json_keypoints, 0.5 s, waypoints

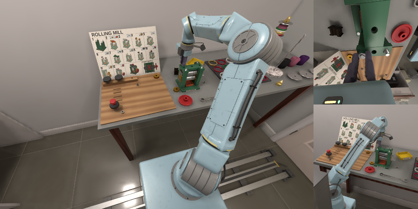R 585 -143 163, 0 1 -100, -99 -13 0, 16. Base. Camera 13 166 556, 61 -16 -78, -25 -97 0
{"arm": {"points": [584.4, -143.8, 282.9, 602.4, -140.7, 162.9, 566.8, -145.4, 162.8]}, "base": [0.0, 0.0, 0.000]}

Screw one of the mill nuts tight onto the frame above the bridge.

{"arm": {"points": [587.8, -135.7, 281.7, 594.2, -142.9, 161.7, 581.8, -127.2, 161.8]}}
